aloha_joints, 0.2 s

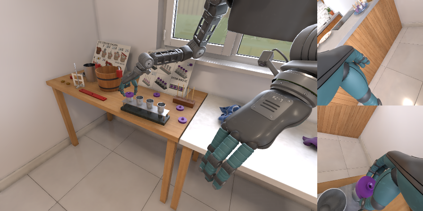R joints -13 27 2 99 16 -50 18, 460 -403 116, 1 0 -100, 98 -20 1, 47, tips 15 13 124, 24 76 125, 6 76 125, -10 42 58. L joints 2 38 -5 126 27 -84 25, 480 297 337, 0 0 -100, -100 0 0, 96, tips 15 12 123, 21 -106 124, 4 -106 125, -13 -107 122. Torso joints 546. Base. Camera 694 394 562, -41 -73 -54, -89 46 6
[0.035, 0.655, -0.085, 2.205, 0.467, -1.461, 0.431, 1.00, 0.015, 0.012, 0.123, 0.021, -0.106, 0.124, 0.004, -0.106, 0.125, -0.013, -0.107, 0.122, -0.230, 0.474, 0.038, 1.733, 0.282, -0.873, 0.316, 0.49, 0.015, 0.013, 0.124, 0.024, 0.076, 0.125, 0.006, 0.076, 0.125, -0.010, 0.042, 0.058, 0.546, 0.000, 0.000, 0.000]

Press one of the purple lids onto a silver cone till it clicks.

[0.034, 0.655, -0.084, 2.205, 0.468, -1.461, 0.430, 1.00, 0.015, 0.012, 0.123, 0.021, -0.106, 0.124, 0.004, -0.106, 0.125, -0.013, -0.107, 0.122, -0.236, 0.463, 0.038, 1.725, 0.268, -0.862, 0.323, 0.32, 0.018, 0.049, 0.114, 0.022, 0.057, 0.121, 0.006, 0.060, 0.120, -0.010, 0.042, 0.059, 0.546, 0.000, 0.000, 0.000]
